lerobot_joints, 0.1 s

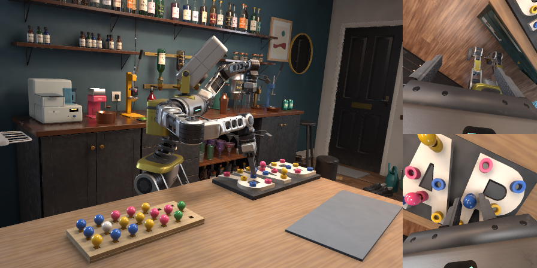R joints 85 53 -84 120 -106 86 62, 433 -186 66, 27 2 -96, 9 -100 0, 37. L joints -16 126 48 115 -47 97 -132, 314 254 284, 0 0 -100, 0 -100 0, 110. Torso joints 373. Base. Camera 619 -1512 473, -30 93 -20, 95 31 6
{"right_j1.pos": 84.9, "right_j2.pos": 52.8, "right_j3.pos": -83.9, "right_j4.pos": 120.0, "right_j5.pos": -105.8, "right_j6.pos": 86.0, "right_j7.pos": 61.9, "right_grip.pos": 33, "left_j1.pos": -15.7, "left_j2.pos": 125.7, "left_j3.pos": 48.3, "left_j4.pos": 114.9, "left_j5.pos": -46.8, "left_j6.pos": 97.4, "left_j7.pos": -132.0, "left_grip.pos": 100, "t1.pos": 373.1, "forward.pos": 0.0, "left.pos": 0.0, "turn_left.pos": 0.0}

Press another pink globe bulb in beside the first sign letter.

{"right_j1.pos": 86.0, "right_j2.pos": 52.6, "right_j3.pos": -83.0, "right_j4.pos": 119.6, "right_j5.pos": -103.9, "right_j6.pos": 87.5, "right_j7.pos": 61.4, "right_grip.pos": 33, "left_j1.pos": -15.7, "left_j2.pos": 125.7, "left_j3.pos": 48.3, "left_j4.pos": 114.9, "left_j5.pos": -46.8, "left_j6.pos": 97.4, "left_j7.pos": -132.0, "left_grip.pos": 100, "t1.pos": 373.2, "forward.pos": 0.0, "left.pos": 0.0, "turn_left.pos": 0.0}
